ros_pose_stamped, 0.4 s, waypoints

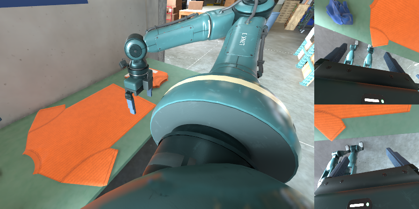R 299 -377 1085, 0 0 -100, 0 -100 0, 110. L 480 -5 1203, 0 0 -100, 0 -100 0, 110. Base. Head -62 42. Camera 68 -74 1407, 35 -66 -67, -88 -47 0
right_pose: {position: {x: 0.2990, y: -0.3766, z: 1.0847}, orientation: {x: -1.000, y: 0.000, z: 0.000, w: 0.000}}
right_gripper: {position: 0.1100}
left_pose: {position: {x: 0.4803, y: -0.0054, z: 1.2028}, orientation: {x: -1.000, y: 0.000, z: 0.000, w: 0.000}}
left_gripper: {position: 0.1100}
base: {forward: 0.0000, left: 0.0000, turn_left: 0.000}
head: {pan: -1.082, tilt: 0.733}

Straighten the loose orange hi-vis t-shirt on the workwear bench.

right_pose: {position: {x: 0.2991, y: -0.3763, z: 1.0848}, orientation: {x: -1.000, y: 0.000, z: 0.000, w: 0.000}}
left_pose: {position: {x: 0.4805, y: -0.0050, z: 1.2027}, orientation: {x: -1.000, y: 0.000, z: 0.000, w: 0.000}}
base: {forward: 0.0107, left: -0.0656, turn_left: -0.037}
